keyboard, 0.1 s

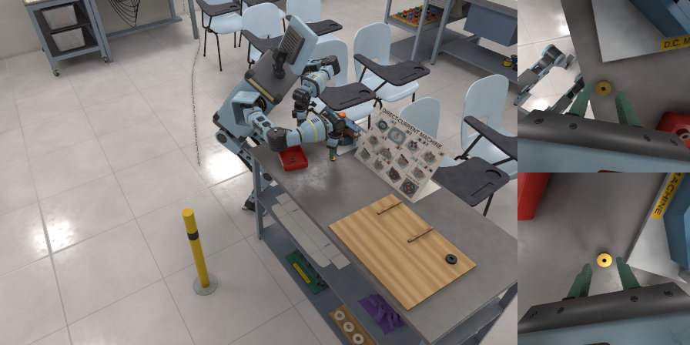R 334 1348 1608, 0 100 0, 46 0 89, 44. L 178 1352 1863, 0 100 0, 13 0 -99, 44. Base. Camera 1395, -3 67 74, 100 4 0

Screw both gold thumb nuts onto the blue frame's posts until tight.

R> f1 L> f1
